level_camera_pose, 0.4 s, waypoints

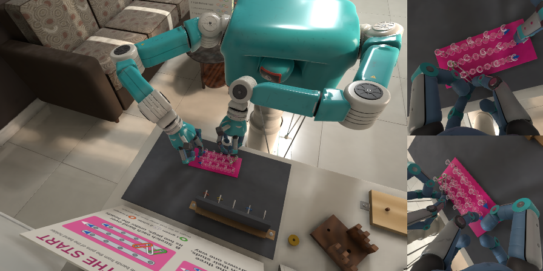R -50 610 384, 49 85 -17, -82 52 25, 6, tips 0 0 123, 20 0 91, 0 19 91, -19 0 91. L 39 630 400, -22 89 -40, -96 -28 -8, 0, tips 0 3 120, 19 0 91, 0 -8 122, -19 0 91. Base. Camera 649, -5 80 60, 100 6 0
R487652346549585483418552525006t500500500i500500500m500500500r500500500 L510658350478589460404472492000t500500500i500500500m500500500r500500500 B500500500

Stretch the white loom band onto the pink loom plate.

R487657346548586484418550527006t500501501 L509658350478589460404472492013t500510501m500493501
